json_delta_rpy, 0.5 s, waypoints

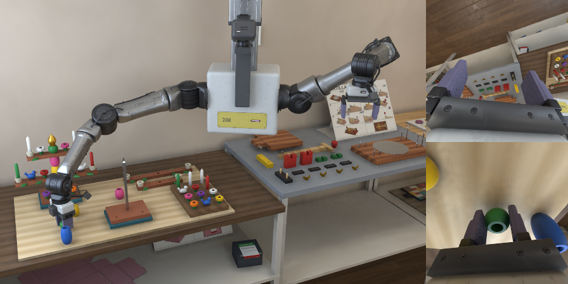R 507 -647 43, 0 1 -100, 63 77 1, 38. L 405 414 493, 0 0 -100, 0 -100 0, 94. Base. Camera 1999 90 1037, -92 -10 -39, -11 99 0

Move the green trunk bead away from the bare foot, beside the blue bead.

{"right": {"position": {"x": 0.7, "y": -3.2, "z": -11.9}, "rotation": {"roll": 0.0, "pitch": 0.1, "yaw": -0.6}, "grip": 0.57}, "left": {"position": {"x": 0.0, "y": 0.1, "z": 0.0}}}
